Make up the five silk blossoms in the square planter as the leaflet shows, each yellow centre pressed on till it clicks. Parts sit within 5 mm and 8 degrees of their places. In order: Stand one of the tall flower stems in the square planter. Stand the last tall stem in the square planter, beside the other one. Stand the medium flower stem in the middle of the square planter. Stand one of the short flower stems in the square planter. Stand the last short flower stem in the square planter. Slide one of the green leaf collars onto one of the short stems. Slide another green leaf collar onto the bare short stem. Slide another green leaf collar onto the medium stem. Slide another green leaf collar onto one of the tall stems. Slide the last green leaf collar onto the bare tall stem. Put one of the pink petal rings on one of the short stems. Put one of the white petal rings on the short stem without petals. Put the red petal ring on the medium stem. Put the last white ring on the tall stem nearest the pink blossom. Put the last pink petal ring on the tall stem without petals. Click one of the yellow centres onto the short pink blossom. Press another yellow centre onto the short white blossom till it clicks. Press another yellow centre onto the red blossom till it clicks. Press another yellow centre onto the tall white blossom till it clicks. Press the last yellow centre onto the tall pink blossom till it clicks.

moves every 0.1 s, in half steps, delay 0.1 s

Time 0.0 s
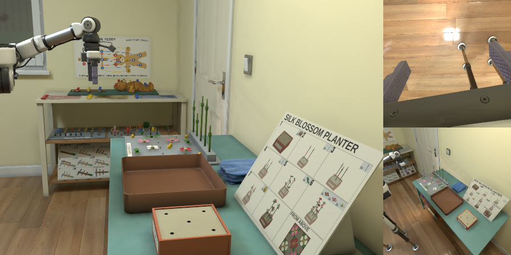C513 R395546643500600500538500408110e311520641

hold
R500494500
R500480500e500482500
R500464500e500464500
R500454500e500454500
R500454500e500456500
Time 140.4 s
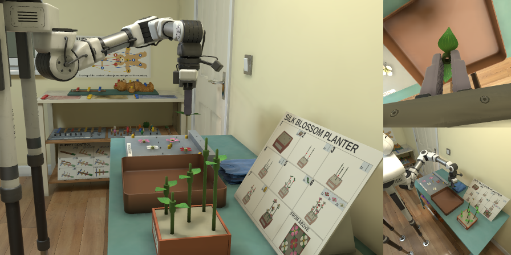C513 R498552518499600500494500400012e459492601

R524490420500512500500
R524492420500512500500
R524494420499510498500e536494427
R524494420499510498500
R523494418499510498500
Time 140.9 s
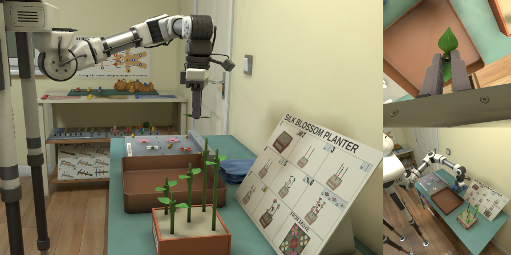C513 R504550496499600500484500401012e471491582

R524496416499512498500
R526498416500512500500
R525500415500510500500
R524504416499510498500
R522508421499510498500
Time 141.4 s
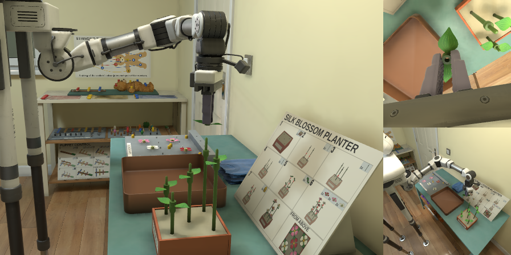C513 R511550473499600500474500404012e479493560

R518508439
R514506457
R509504477
R503502492
hold
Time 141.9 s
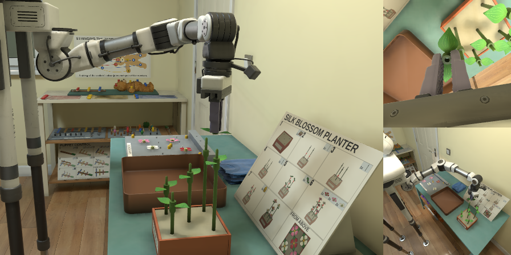C513 R515552461500600500470500405012e481496544

R500500500
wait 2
R490500494
R483502489
R479502486
R479502486
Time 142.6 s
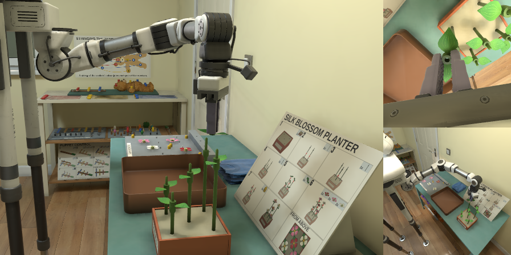C513 R512552459500600500470500405012e480496544

R486502490
R492502493
R496504497
R498506501
R501510502
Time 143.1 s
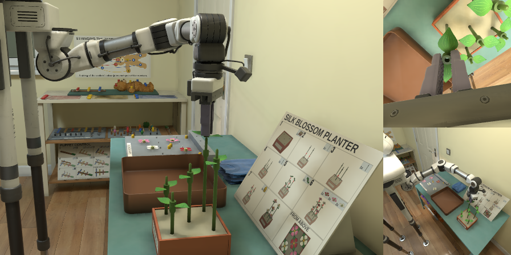C513 R509553457500600500470500405012e480496542

R500510500
R500506500
R500502500
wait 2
R500506500
R500510500
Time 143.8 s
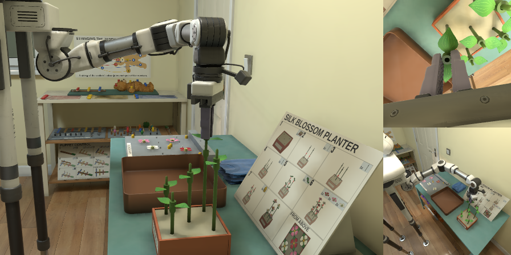C513 R509554457500600500470500405012e481497543

R500516500
R500520500
R500520500
R500516500500502500515
R500512500500502500508
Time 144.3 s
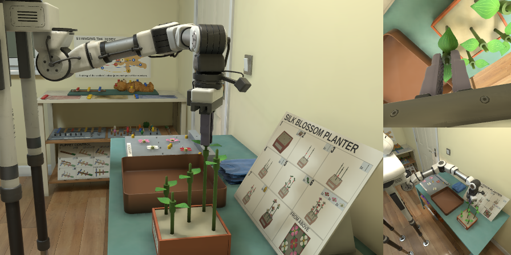C513 R509559457500600500470500405012e481499543

R500506500500500500500
R500502500
hold
hold
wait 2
R500480500
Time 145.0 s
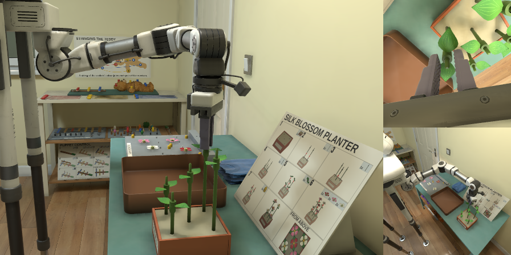C513 R509560457500600500470500405020e481500543

R498462501
R497456508500496500500
R494462519500492500500
R486476543500486500500
R478492570503478501500
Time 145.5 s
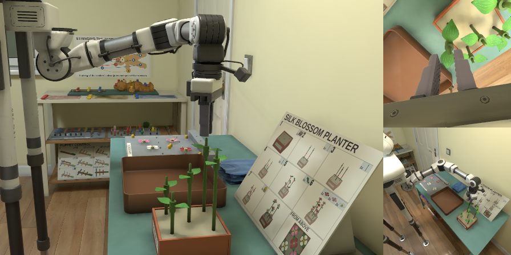C513 R509552459500600500473500404020e480495545

R471504592503472501500
R467512601503468501500e479480599
R465518606503466501500e471478601
R465522606503466501500
R467522605503468501500
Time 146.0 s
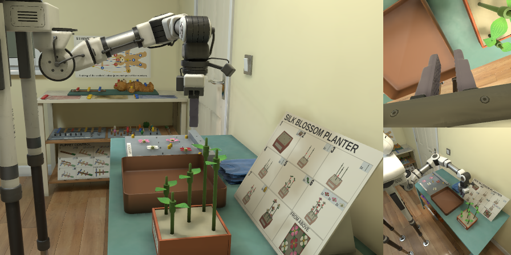C513 R501553483500600501498501400020e476490568

R467524605504468503500e466522599
R467526605503466501500e463534598
R466526603503466501500
R466526603503468501500
R466526603503468501500
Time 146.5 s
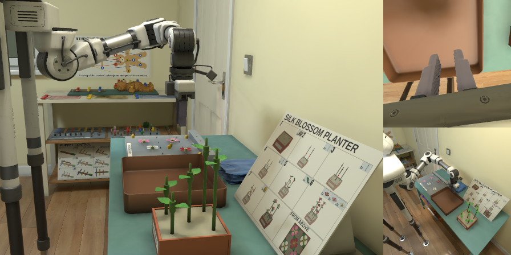C513 R492559511499600503529503404020e465493595

R466528603503466501500
R466528603504466500535
R466528603504468500500
R466530603504468498500
R468530603504468498500
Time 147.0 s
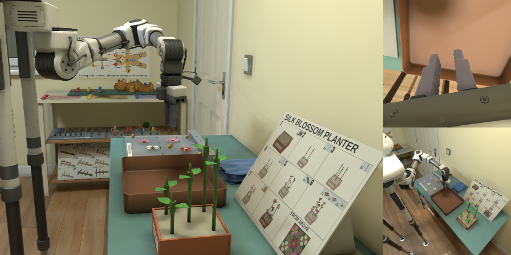C513 R483567539498600506557505418020e445494616

R466530603502468499500
R466530603502468499500
R468530603504466498500
R468530603504466500500
R468530603504468498500
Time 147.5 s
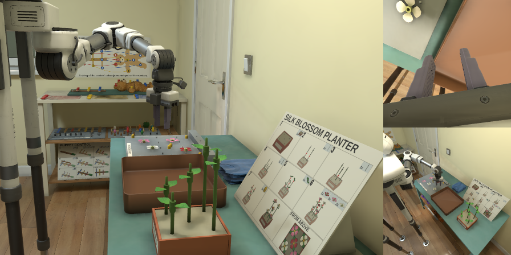C513 R474575567498600507580505440043e418496630

R466532603504468498500
R465532602504468498500
R467532601504466498500
R468532603505466497500
R468532603505468497500
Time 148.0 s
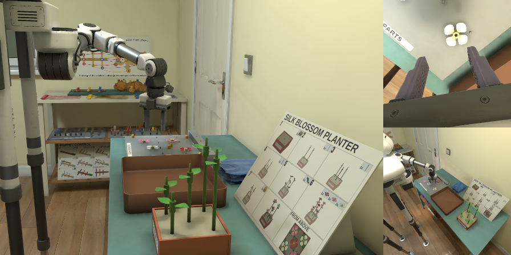C513 R465584595497600509594505467055e393498635

R468532603503468496500
R467534601503468496500
R467534601505468497500
R467534601505468497500
R467536601504468495500
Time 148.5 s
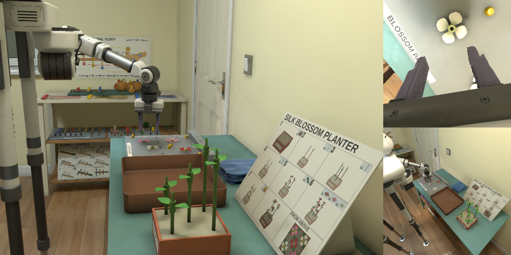C513 R456593623497599511600503497055e376502634

R469534595503470496500e466526495
R474532584503474496500e478528498
R480524562504484498500e486520498
R485516541
R493508522
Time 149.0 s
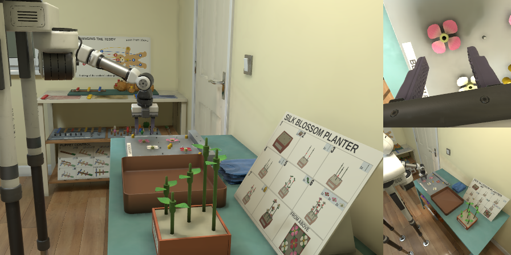C513 R449602646497599513598500522055e368508633

R498502510
hold
hold
hold
R500508500
R500516500500498500500
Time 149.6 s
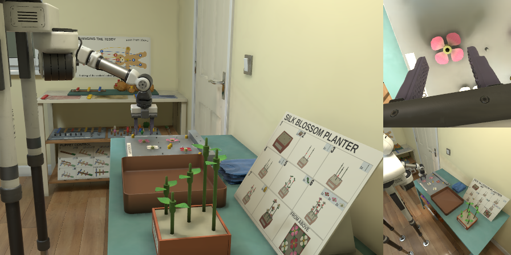C513 R448603649497599514598500522055e367509633

R500526500500496500500
R501530502500496500500
R499530503
R498526501
R500518500
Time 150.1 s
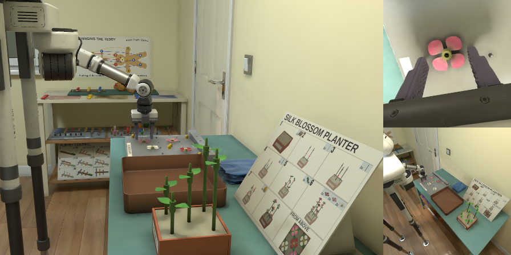C513 R448609650497599513597500524055e369512633

R502510499500500500487
R500506500
R500504500
hold
hold
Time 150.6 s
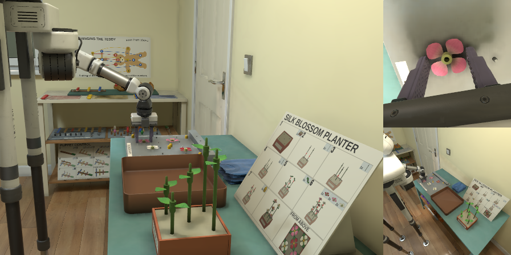C513 R448612649497599513597500524047e369514634

hold
R500500500500500500494
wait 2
R500490500
R500476500
R502458495
R503450489
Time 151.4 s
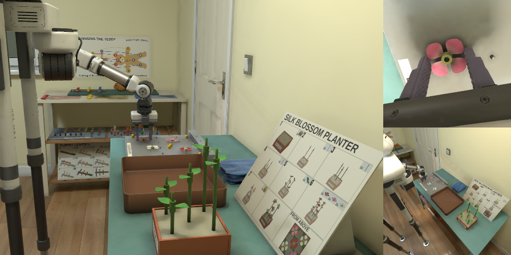C513 R448609649497599514597500524047e369513633

R502456487
R502468487
R501482493
hold
hold
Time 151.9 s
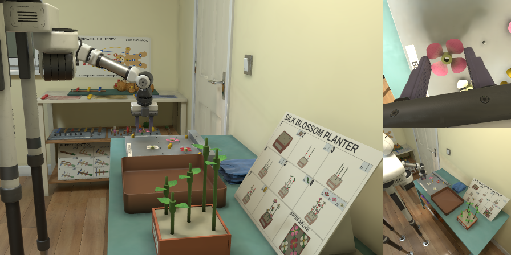C513 R448600647497599513597500524047e368506632

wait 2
R511494483500502500500
R524488463500504500500
R534480439500508500500e523494506
R539474419498510501500e533494507
R540472404498512501500
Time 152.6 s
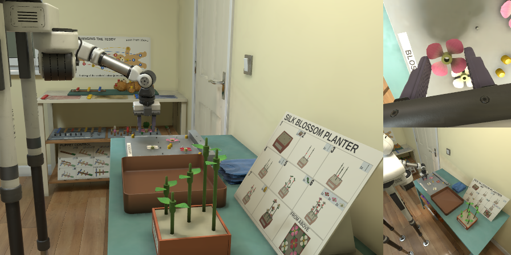C513 R453597639497599514598500521047e371505633

R538472399498514501500
R534472397500514500500
R530472394500512500500
R528472393497512499500
R525474392497514499500
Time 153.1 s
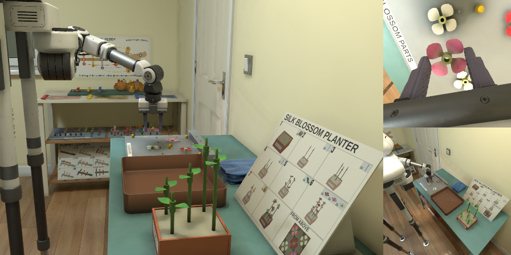C513 R462590612498599514600500510047e384501635

R523476393498514501500
R522476391498512501500e584498497
R520476391498512501500e588500492
R519478389500514500500
R517478390500514500500
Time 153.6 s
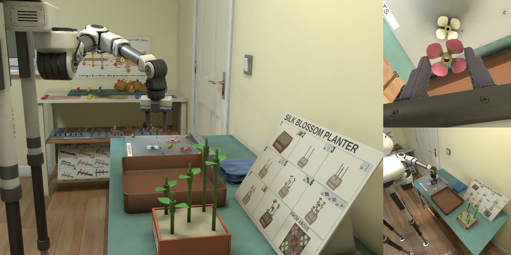C513 R468583583500599513600501497047e405499634

R516478388497512499500
R514480389498512501500
R512480390500514500500
R512482390500514500500
R512482388499512498500
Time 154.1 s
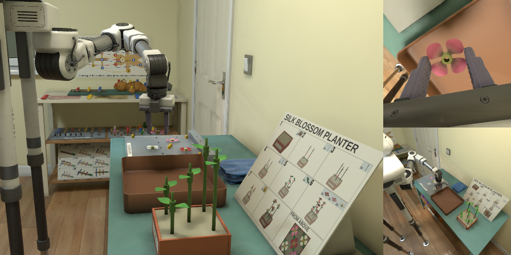C513 R472577552501599513599501485047e434497624

R512482388497512499500
R512484388498514501500
R512486388500514500500
R509486387500512500500
R509488387499512498500
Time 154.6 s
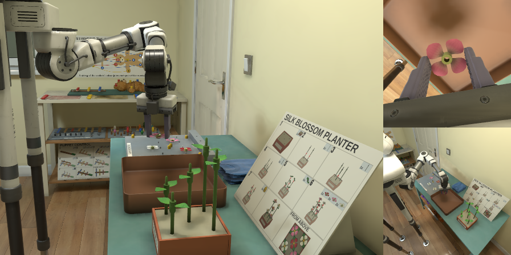C513 R475572522503599513596501473047e461495602

R510490389497514499500
R512492388498514501500
R511492386500512500500
R508494385499512498500
R509496387499514498500
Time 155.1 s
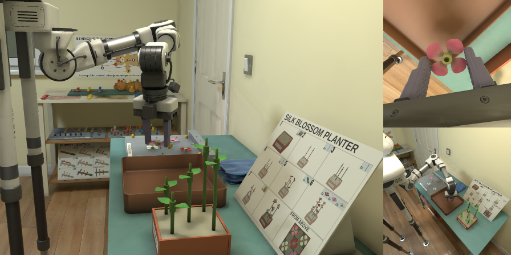C513 R478570491504599513592501462047e476496573

R510500389500514500500
R512502388500512500500
R513506387499514498500
R514512389499514498500
R514516398499512498500
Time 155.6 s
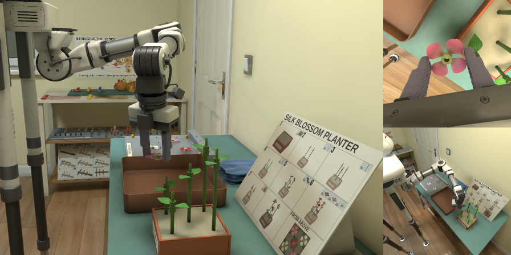C513 R480570461506599513587501450047e481499542

R515518408499510498500
R512516433
R508514455
R507508478
R504504491
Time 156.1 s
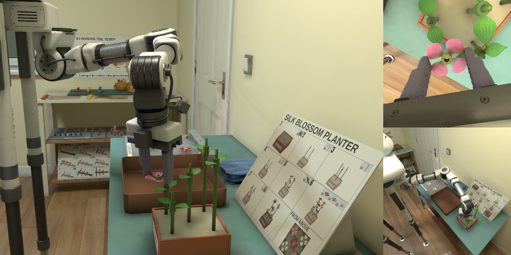C513 R483574439507599512583501445047e479504521

hold
hold
hold
R514500488
R526502473
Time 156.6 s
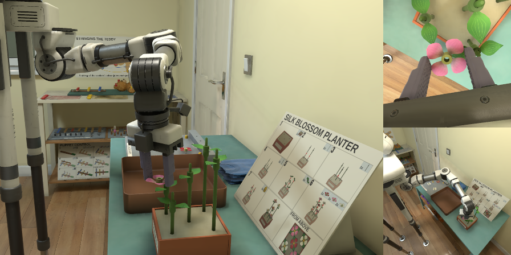C513 R484575438507599512583501445047e479505520

R532504465
R532502465
R524500476
R513502486
R506504495
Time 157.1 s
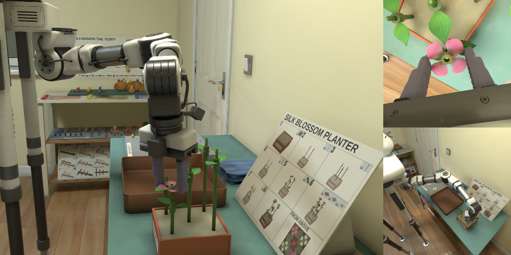C513 R491575430507599512583501445047e476507512

R501506497
R500510500
R498510501
R500506500
R500502500
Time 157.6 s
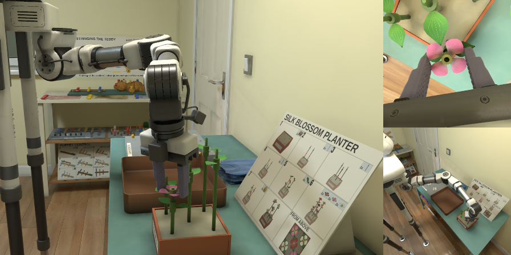C513 R491577430507599512583501445047e476508511

hold
hold
hold
R500506500
R500512500
R500516500
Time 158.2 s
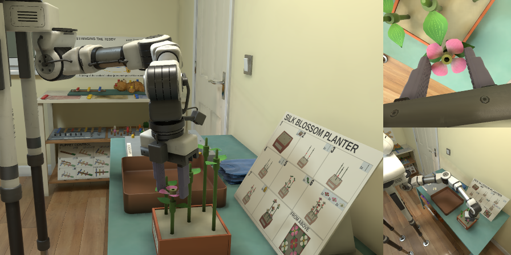C513 R491578430507599512583501445047e476509511

R498516501500502500514
R498514501500500500508
R500508500500500500500
hold
hold
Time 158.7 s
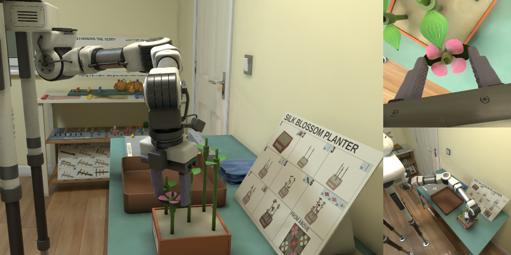C513 R491581430507599512583501444061e476510511

hold
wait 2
R500482500
R499458503500498500500
R497434511497490499500
R494422523497480499500
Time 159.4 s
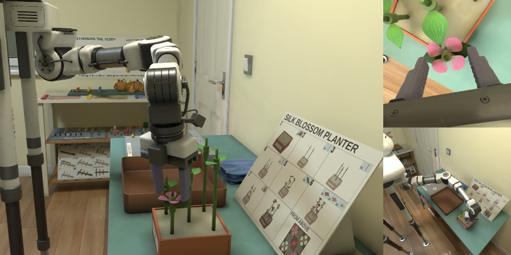C513 R491577430507599512583501445055e476508512

R491426552497474499500
R486440577496470497500
R483460597496468497500
R480478605496468500500
R480492609496468500500
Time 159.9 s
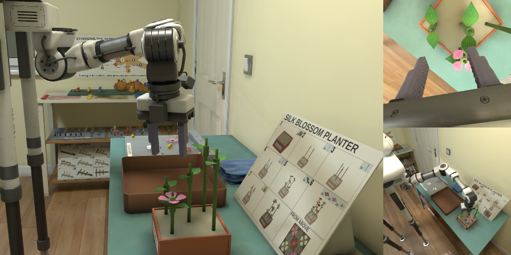C513 R488560446507599510594497466055e479496530

R481502611497468499500e502492612
R481508611497468499500e495494611
R482514609496468502500
R482518609496468502500
R482520609497468499500
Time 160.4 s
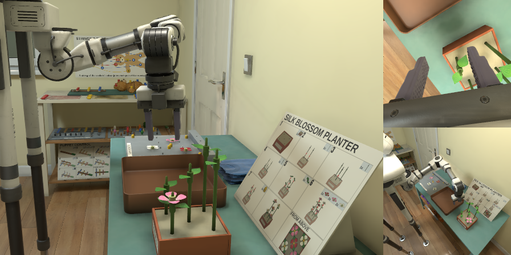C513 R483560475505600508600495496055e479493560

R482522609497468499500
R481526607498468501500
R481528607498468501500
R483530606498468501500
R485532605496468502500
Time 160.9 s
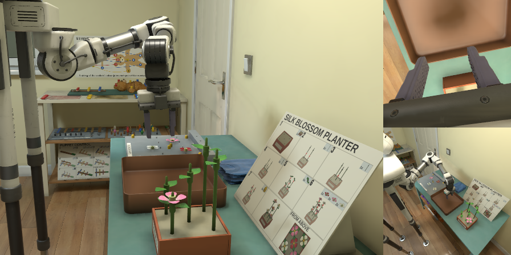C513 R479567504504600506597494526055e468492589

R485532605496468500500
R485534605497468499500
R485536605498468501500
R486536602498468501500
R486538602498468501500
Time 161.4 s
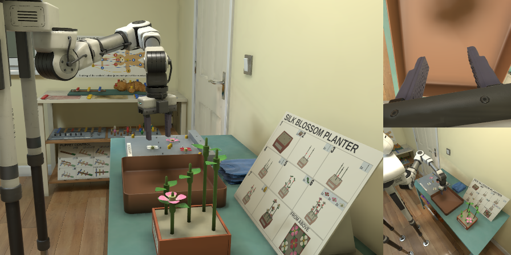C513 R475576533503600503584496554055e448495615

R487540604498468501500
R488542603498468501500e402524554
R489542600498468501500
R489544600498468501500
R489546600498468501500
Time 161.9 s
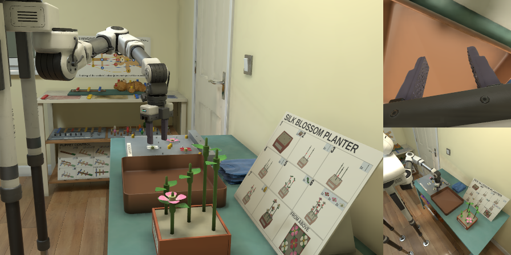C513 R471587560501600501564498577055e422501630

R491548599498468501500
R494548593500472500500
R497546581500476500500
R499536559500486500500
R498524539
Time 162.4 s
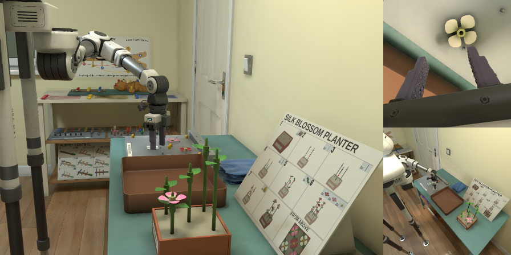C513 R469600586500600500541500591055e402506636

R499512521
hold
R501500502
hold
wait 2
R500508500
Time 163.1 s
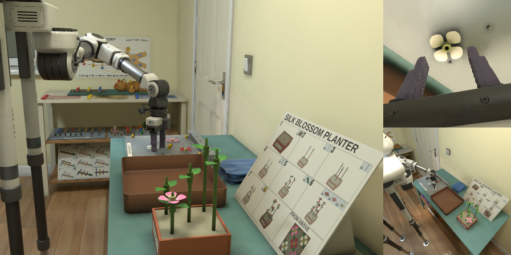C513 R469603591500600500539500592055e400508636

R500516500
R498524501
R498530501500502500500
R500530500
R500526500
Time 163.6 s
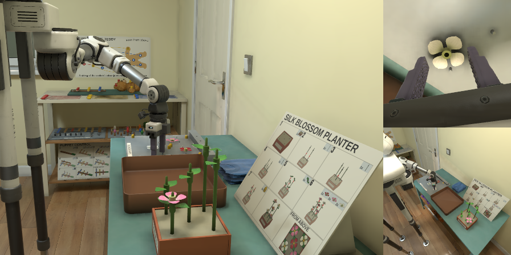C513 R469609591500600500540500592055e401511636

R500518500
R500512500500500500487
R500506500
hold
R500502500
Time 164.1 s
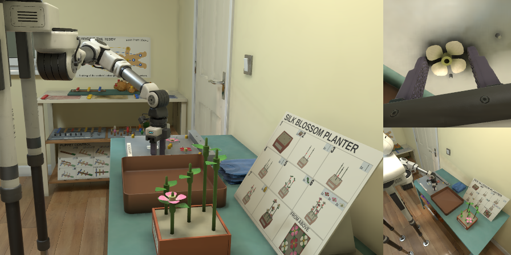C513 R469612591500600500540500592053e402514636

hold
hold
R500500500500500500494
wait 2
R500490500
R499476498
R502460495
